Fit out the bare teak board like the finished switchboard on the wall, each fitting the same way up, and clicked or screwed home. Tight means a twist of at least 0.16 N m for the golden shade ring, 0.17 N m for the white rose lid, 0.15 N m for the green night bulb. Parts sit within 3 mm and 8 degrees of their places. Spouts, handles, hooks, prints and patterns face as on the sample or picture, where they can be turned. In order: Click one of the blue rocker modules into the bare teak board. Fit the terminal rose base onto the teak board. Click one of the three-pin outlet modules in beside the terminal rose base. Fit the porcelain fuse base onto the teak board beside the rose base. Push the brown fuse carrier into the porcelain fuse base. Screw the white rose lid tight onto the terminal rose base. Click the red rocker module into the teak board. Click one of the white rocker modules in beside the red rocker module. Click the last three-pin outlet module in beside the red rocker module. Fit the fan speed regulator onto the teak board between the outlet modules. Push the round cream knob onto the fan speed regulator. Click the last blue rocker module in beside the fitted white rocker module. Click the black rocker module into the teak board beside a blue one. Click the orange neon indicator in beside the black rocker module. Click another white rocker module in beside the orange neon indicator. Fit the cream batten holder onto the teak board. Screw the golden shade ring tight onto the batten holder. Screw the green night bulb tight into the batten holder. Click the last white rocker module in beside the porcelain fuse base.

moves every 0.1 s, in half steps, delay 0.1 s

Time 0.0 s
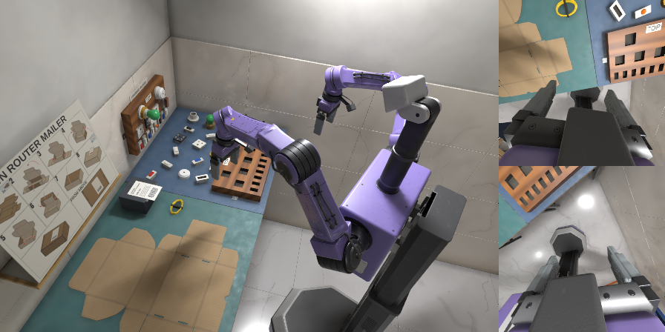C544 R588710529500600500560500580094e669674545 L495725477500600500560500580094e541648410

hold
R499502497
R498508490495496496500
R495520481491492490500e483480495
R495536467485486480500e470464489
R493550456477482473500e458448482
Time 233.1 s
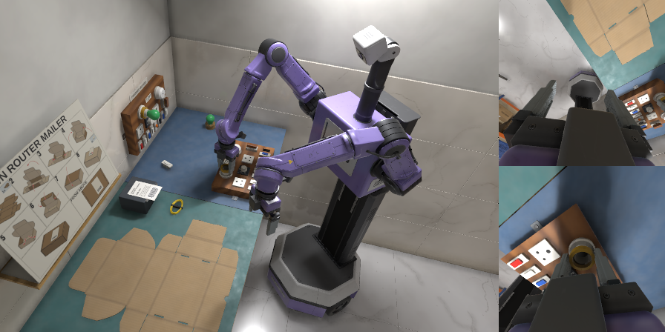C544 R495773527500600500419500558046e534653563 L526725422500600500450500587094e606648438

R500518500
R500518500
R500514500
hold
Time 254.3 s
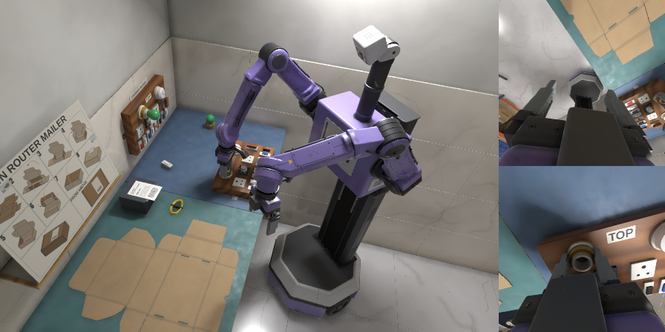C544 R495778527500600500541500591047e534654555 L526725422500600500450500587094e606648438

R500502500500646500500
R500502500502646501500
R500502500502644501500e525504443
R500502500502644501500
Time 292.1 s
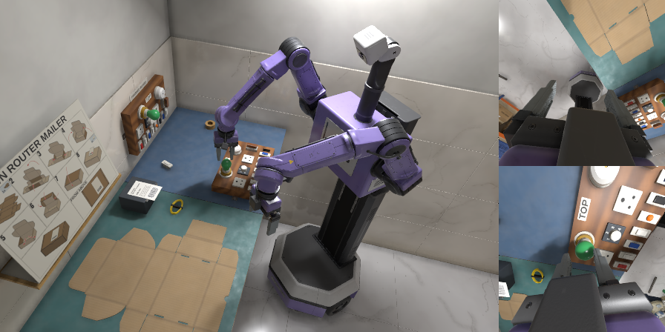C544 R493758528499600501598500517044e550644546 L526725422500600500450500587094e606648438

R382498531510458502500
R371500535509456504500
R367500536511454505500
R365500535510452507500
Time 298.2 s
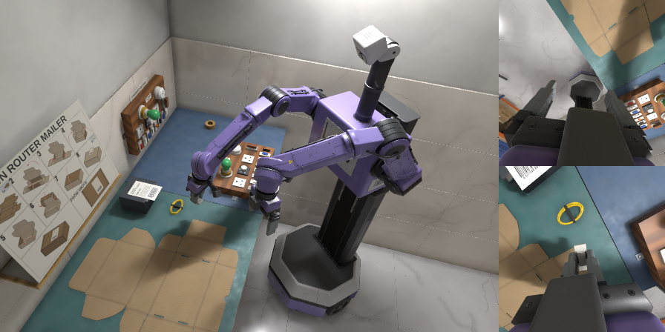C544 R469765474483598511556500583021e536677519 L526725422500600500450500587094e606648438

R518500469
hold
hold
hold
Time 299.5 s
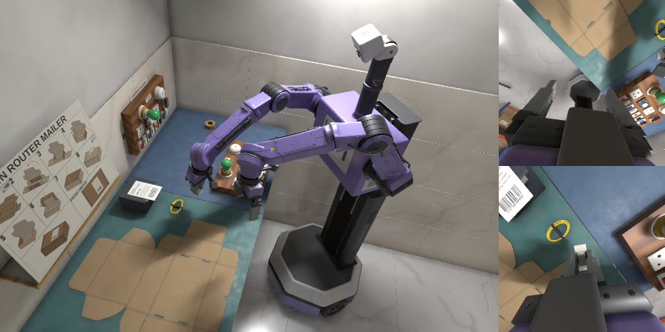C544 R466765491485598513568500574021e536679529 L513725438500600500463500593094e595648441

R501498503 L499498502 B500500426
B499500421
B499500419
R501500503 L501500503 B500500417
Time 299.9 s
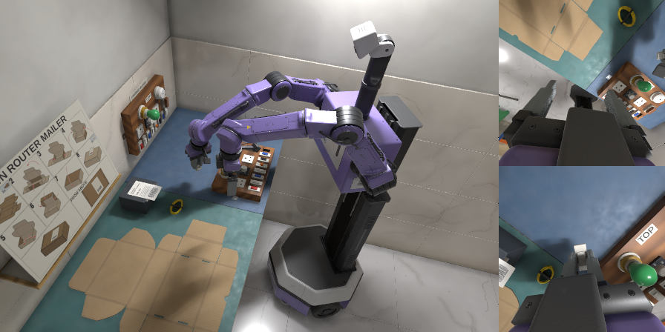C544 R464765527489598516582500557021e540679548 L497725465500600500484500599094e580648450

B500500416
B500500417
B499500420
B500500424
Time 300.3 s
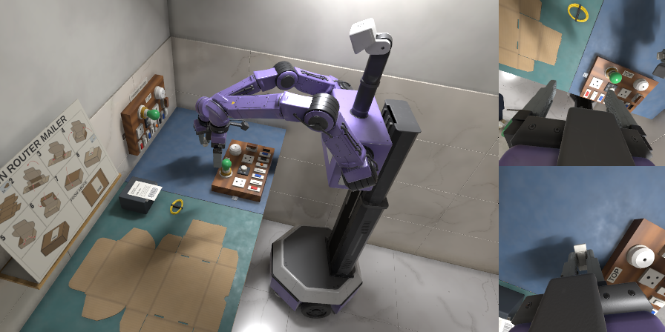C544 R470765567493598518593500536021e549679569 L488725498500600500508500600094e564649464

B500500430
R501498498 B500500438
R499500497 L499500497 B499500446
B500500455
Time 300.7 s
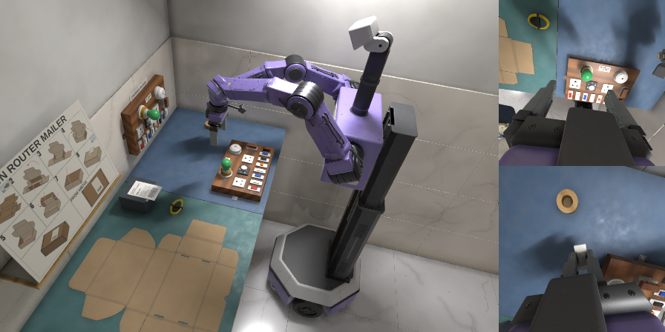C544 R480765594496598519598500519021e560679584 L486725524500600500525500597094e554648479

R500498496 L502498496 B500500465
B500500476
L500500496 B500500487
R498500495 B496500497
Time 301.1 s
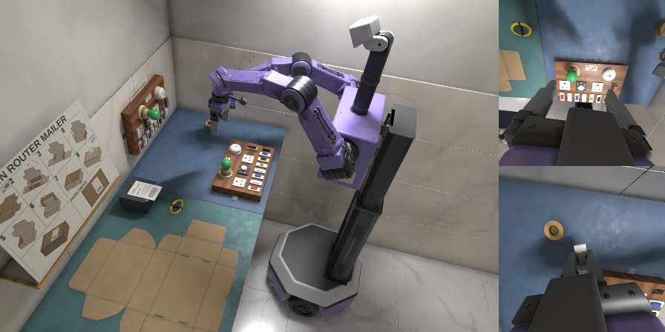C544 R489765609498598520600500508021e567679591 L487725539500600500536500593094e550648487

B486500507
B472499516
B458499523
L510492491 B446499527
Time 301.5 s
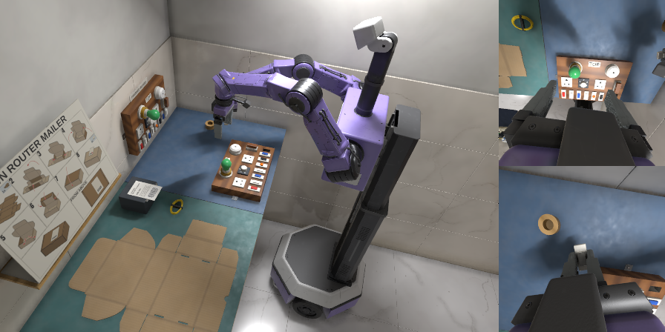C544 R491766605499598519600500509021e571680588 L491726535501600500534500594094e555648484

B439498530
R504496500 B438498533
R500498500500498500500 B441498531
B448499526
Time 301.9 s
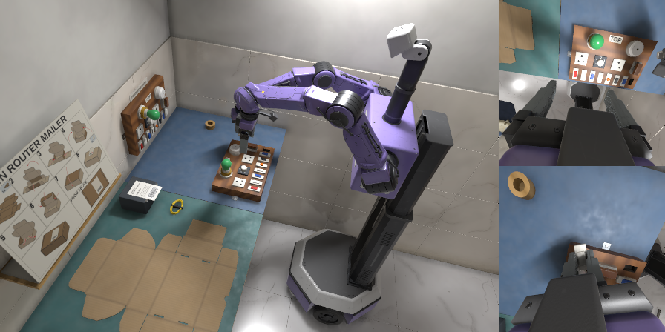C544 R508764585496598520598500518021e588679575 L514725514500600500526500597094e581648469

B458499521
B472499514
R497504503 L496504505 B487500507
hold
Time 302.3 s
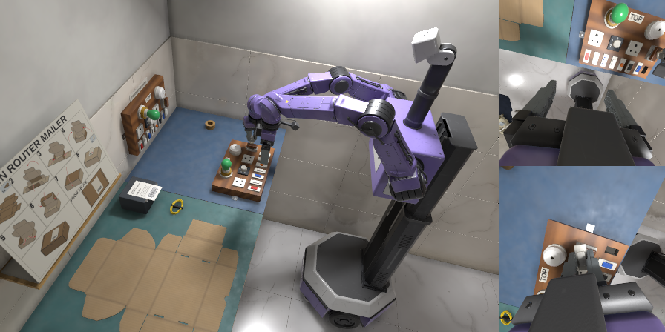C544 R523764570494598519597501525021e602679566 L533725500500600500519500598094e602648461

hold
hold
hold
hold
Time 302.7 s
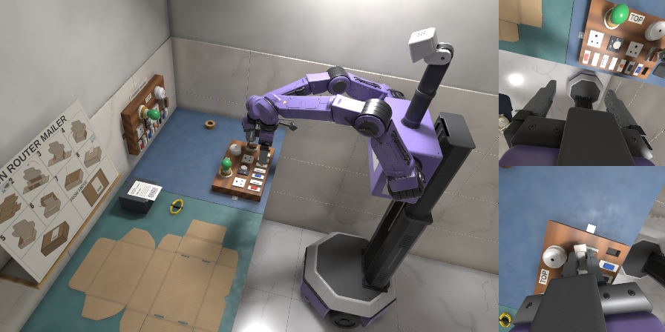C544 R521765571495598519597500525021e602679566 L531726501500600500520500598094e602648461

R507498499500494500500 B500500500
R506502501500486500500
R514502502500474500500
R523500501500464500500
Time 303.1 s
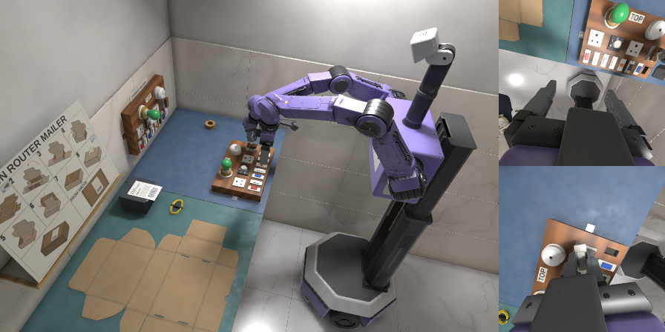C544 R522765571494598519596500529021e603678566 L532725501500600500520500598094e602648461

R531496498500456500500
R534498497500450500500
R533500499500448500500
R531500498501448498500
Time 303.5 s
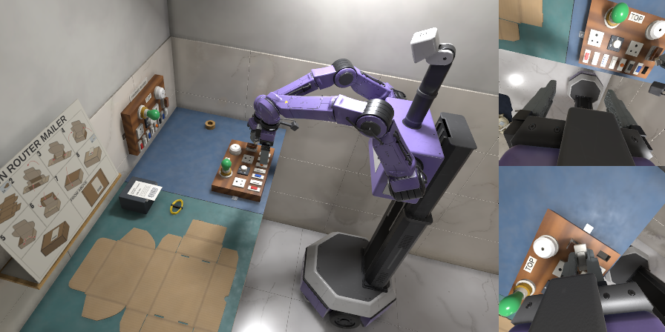C544 R527765571489598517586500551021e606672568 L532725501500600500520500598094e602648461

R531500498501448498500
R534498497498448499500
R534498497498448499500
R536500498498448499500
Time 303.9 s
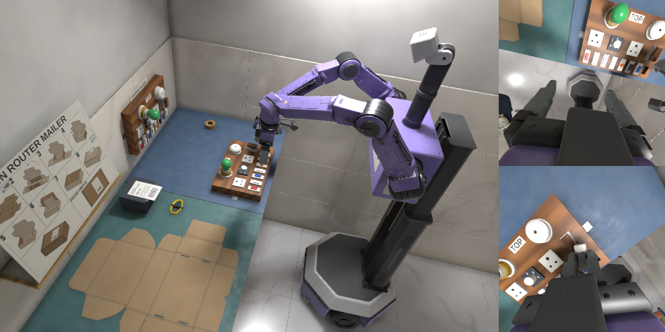C544 R532765571485598513567500574021e609665571 L532725501500600500520500598094e602648461

R534500497500448500500
R534500497500448500500
R532500497500450500500
R531502498500454500500e517486542
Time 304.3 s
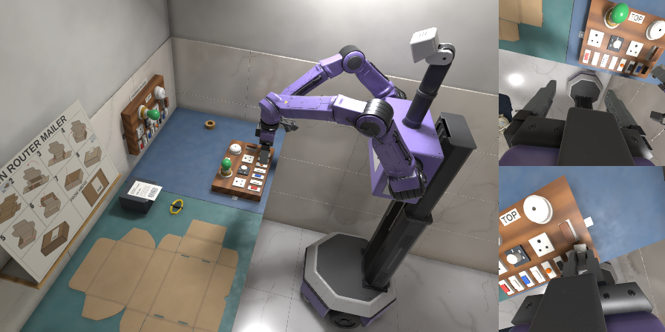C544 R537765570482598508543500590021e613661577 L532725501500600500520500598094e602648461

R524512500500466500500e509496534
R515524500500478500500
R509540500500488500500
R503550499
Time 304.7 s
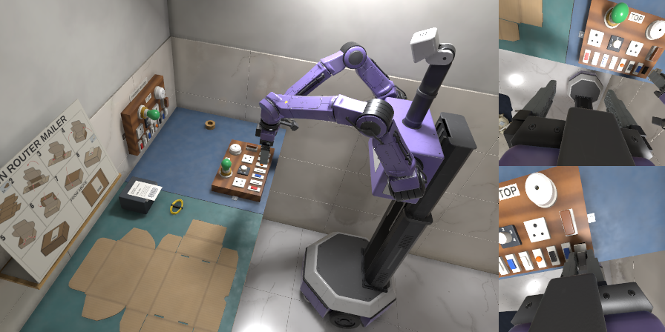C544 R541767570481598505525500597021e615659582 L532725501500600500520500598094e602648461

R503546499
R500534500
R500520500
hold
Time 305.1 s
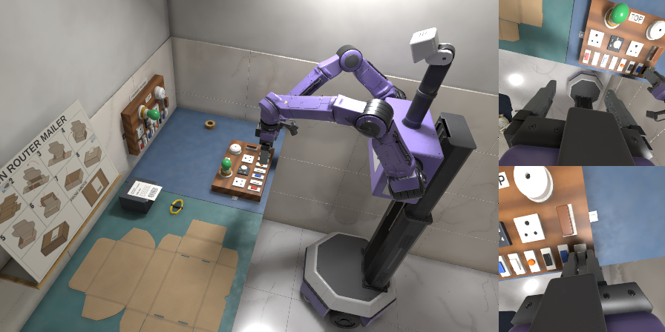C544 R541774570481598505524500597021e612662582 L532725501500600500520500598094e602648461

R500504500
hold
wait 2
R500502500
hold
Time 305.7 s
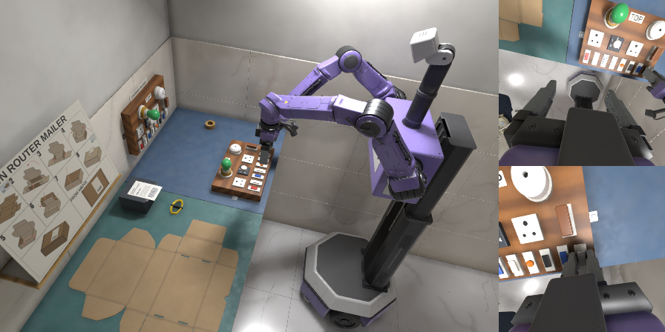C544 R541775570480598505524500597021e612663581 L532725501500600500520500598094e602648461

R500506500
R500508500
R500510500
R500510500
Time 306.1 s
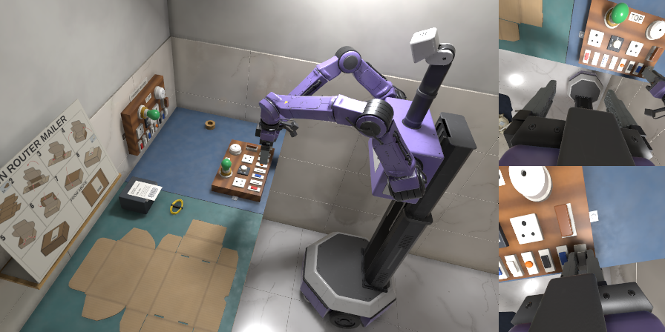C544 R541775570481598505524500597021e611664581 L532725501500600500520500598094e602648461

hold
hold
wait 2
R500510500
R500518500
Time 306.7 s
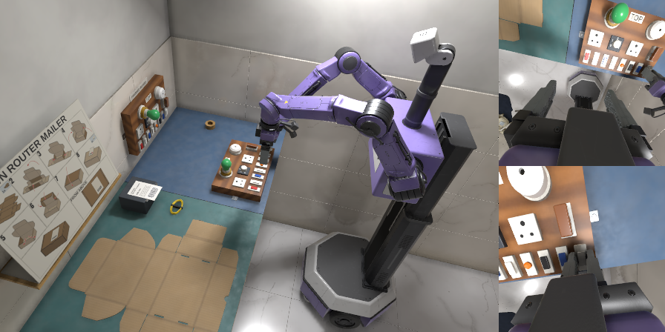C544 R541777570480598505524500597021e611664581 L532725501500600500520500598094e602648461

R500524500
R500530500
R500532500
R500534500
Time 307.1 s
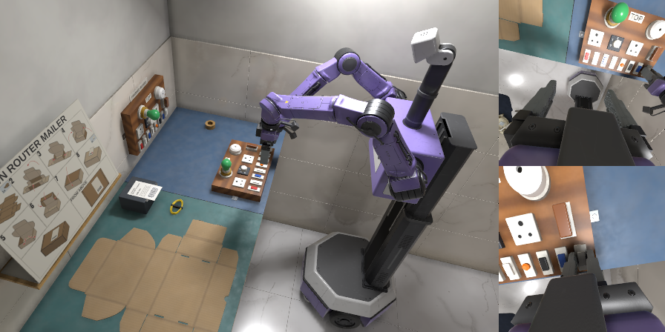C544 R541778570480598505524500597021e610665581 L533725501500600500520500598094e602648461

R502534501
R502532501
R502516501
R502506501
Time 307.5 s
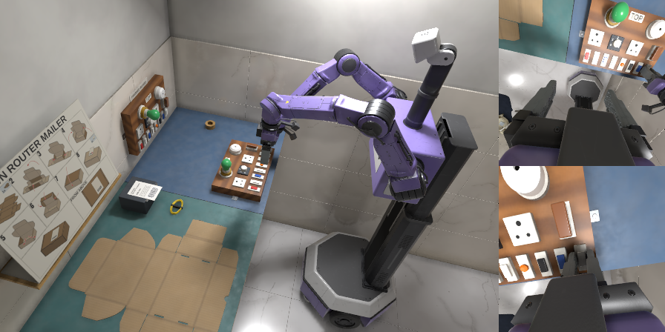C544 R541779570480598505524500597021e609666580 L533725501500600500520500598094e602648461

R502504501
hold
hold
hold
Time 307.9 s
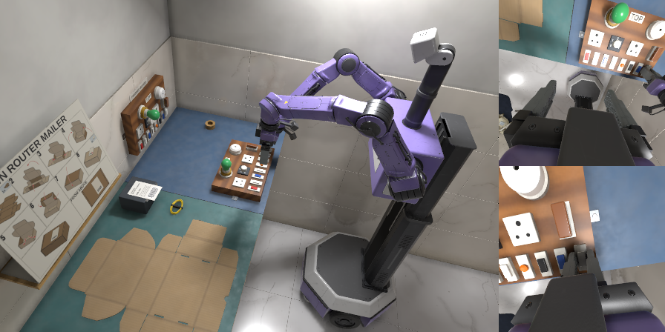C544 R541779570480598505524500597021e610666580 L532725501500600500520500598094e602648461

R500500500
R502498501
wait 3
R502498501499500497510
R502498501499500497508
hold
hold
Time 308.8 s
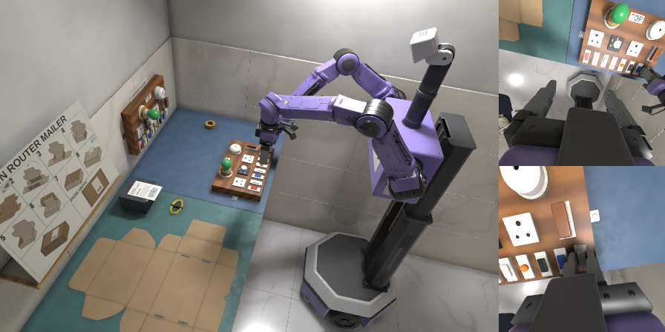C544 R541779570480598505524500597021e610666580 L532725501500600500520500598094e602648460

hold
hold
R501498498
R501492498
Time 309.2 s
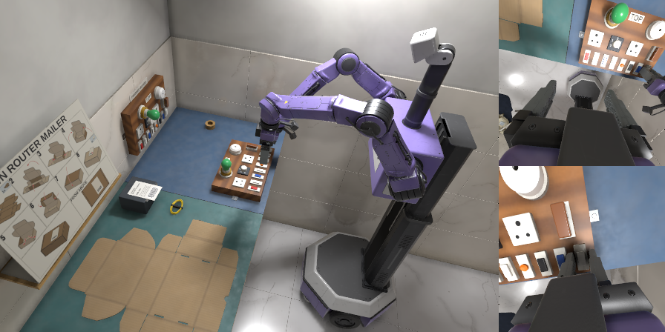C544 R541779570481598504524500597029e610666581 L532725501500600500520500598094e602648461

R501480498
R500458500
R500440500
R500424500
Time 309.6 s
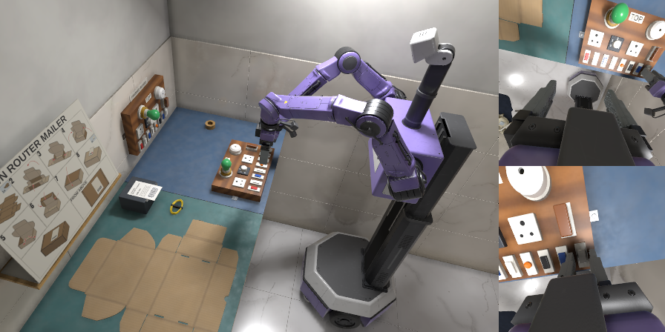C544 R541775570481598504524500597029e611664581 L532725501500600500520500598094e602648461

R500416500500500500540
R500414500500500500540e535462515
R500418500500500500540e533466514
R500434500500500500525e527474512
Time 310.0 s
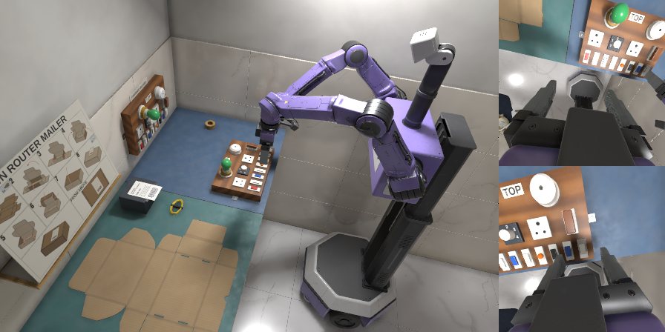C544 R541764570481598504524500597069e616658583 L532725501500600500520500598094e602648461

R500454500e519482506
R500474500e512490503
Re504496502
R500496500
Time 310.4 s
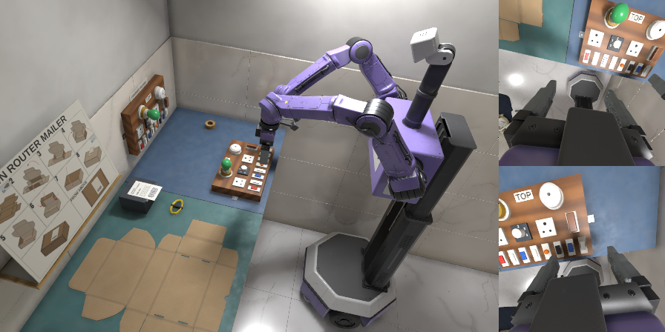C544 R541755570481598504524500597094e620654584 L532725501500600500520500598094e602648461

hold
hold
hold
hold
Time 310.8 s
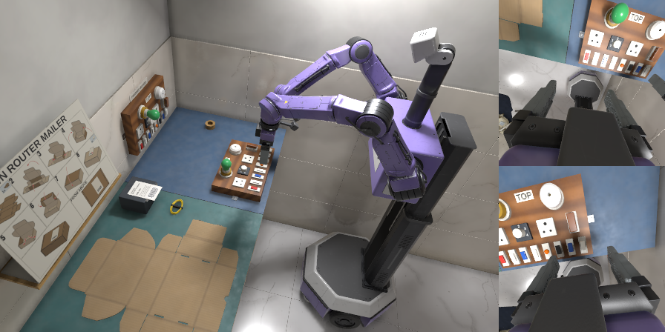C544 R541754570481598504524500597094e620654584 L532725501500600500520500598094e602648461

hold
hold
hold
hold
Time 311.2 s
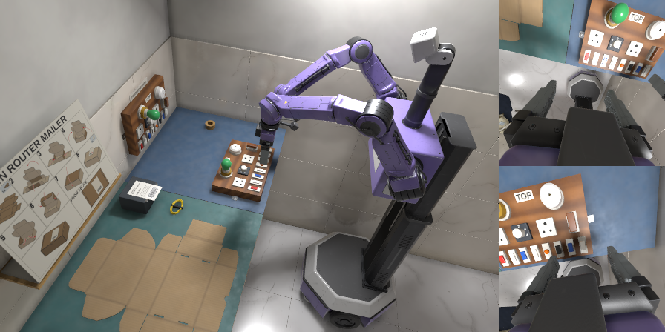C544 R541754570481598504524500597094e620654584 L532725501500600500520500598094e602648461

done
